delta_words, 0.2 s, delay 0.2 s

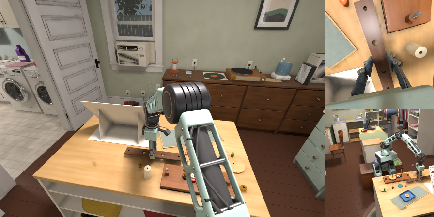R -51 636 587, 0 100 0, -16 0 -99, 47. Base. Camera 685, 0 52 85, 100 0 0

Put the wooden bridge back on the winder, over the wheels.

R right 55 up 66 near 38 tipaway 0 close 12
